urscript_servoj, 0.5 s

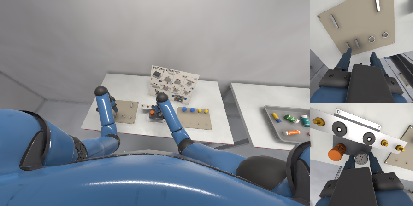R joints -29 14 88 0 -102 1, 466 -2 113, 0 0 -100, 47 -88 0, 44. L joints 24 10 99 0 -109 -54, 457 383 143, 0 0 -100, -50 -87 0, 59. Torso joints 834. Base. Head 6 59. Camera 98 7 894, 51 5 -86, 10 -99 0
servoj([-0.5052, 0.2443, 1.5400, 0.0016, -1.7872, 0.0145]) # right
rq_move(135) # right
servoj([0.4171, 0.1764, 1.7270, -0.0018, -1.9006, -0.9394]) # left
rq_move(95) # left
set_torso([0.834])
set_base([0.000, 0.000, 0.0000])
set_head([0.1026, 1.0325])

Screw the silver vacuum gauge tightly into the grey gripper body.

servoj([-0.5068, 0.2456, 1.5396, -0.0008, -1.7888, -1.0207]) # right
set_base([0.000, 0.000, -0.0003])
